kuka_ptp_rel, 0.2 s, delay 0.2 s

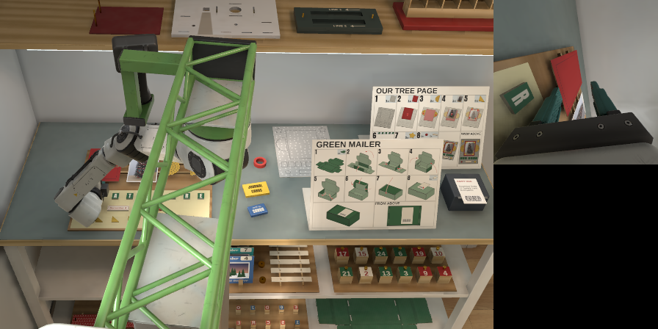R joints -45 65 -131 53 -161 85 47, 720 461 847, 96 13 -26, 26 4 96, 56. Torso joints 563. Base. Camera -590 -126 2225, 72 5 -69, 10 -99 3

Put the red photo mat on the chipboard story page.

PTP_REL {A1 0.30, A2 0.07, A3 -0.02, A4 -0.61, A5 -0.12, A6 -0.81, A7 -0.28}
